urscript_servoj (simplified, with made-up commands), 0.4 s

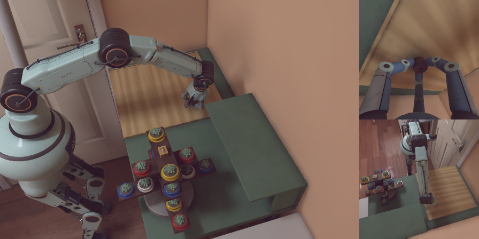R joints -4 58 61 22 62 -118, 607 130 38, -12 34 -93, -32 88 36, 25, tips 0 -20 146, 19 11 145, -18 10 146. Torso joints 292. Base. Camera 473 -899 1130, 4 65 -76, 99 -11 -4
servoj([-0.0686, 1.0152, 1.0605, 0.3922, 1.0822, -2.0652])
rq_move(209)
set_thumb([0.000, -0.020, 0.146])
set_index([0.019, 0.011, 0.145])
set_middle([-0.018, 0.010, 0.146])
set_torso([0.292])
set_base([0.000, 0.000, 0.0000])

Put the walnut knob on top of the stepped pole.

servoj([-0.1761, 0.9159, 1.1926, 0.1181, 0.9389, -1.8200])
rq_move(236)
set_thumb([0.000, -0.007, 0.139])
set_index([0.002, 0.001, 0.136])
set_middle([-0.001, 0.001, 0.136])
